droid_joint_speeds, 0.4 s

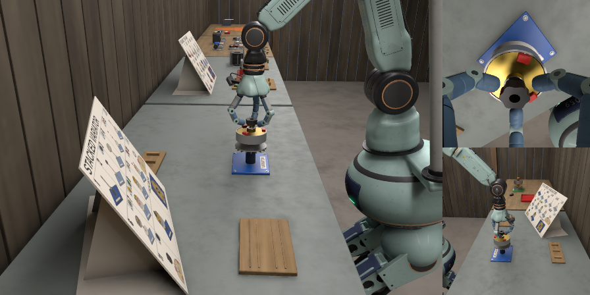R joints 0 0 124 1 45 162, 344 3 129, 0 1 -100, -95 -31 0, 43, tips 0 -30 132, 25 14 132, -26 15 133. Torso joints 192. Base. Camera 372 1157 512, 5 -93 -37, -100 -5 0

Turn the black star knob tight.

[0.00, 0.01, -0.03, -0.01, 0.04, -2.14, 0.70, 0.000, 0.000, 0.000, 0.000, 0.000, 0.000, 0.000, 0.000, 0.000, 0.000, 0.000, 0.000, 0.000]
